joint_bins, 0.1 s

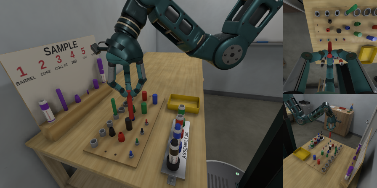R joints -23 21 110 22 -95 153, 463 211 216, 1 0 -100, -51 -86 -1, 10, tips 0 -14 151, 12 7 152, -11 6 152. Torso joints 805. Base. Camera 289 520 406, 35 -79 -50, -93 -36 -6

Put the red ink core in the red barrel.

129 118 144 130 120 129 0 128 128 128 128 128 128 128 128 128 128 128 128 128
